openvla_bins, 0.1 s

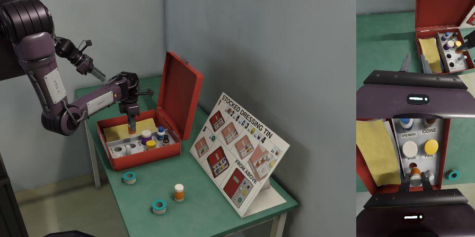R -194 33 1384, 1 86 50, 39 46 -80, 29. L -349 -191 1517, 70 55 47, 18 50 -85, 24. Base. Camera 868, 0 -86 -51

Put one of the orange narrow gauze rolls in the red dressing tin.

126 136 135 128 128 128 0 128 128 128 128 128 128 55 128 128 128
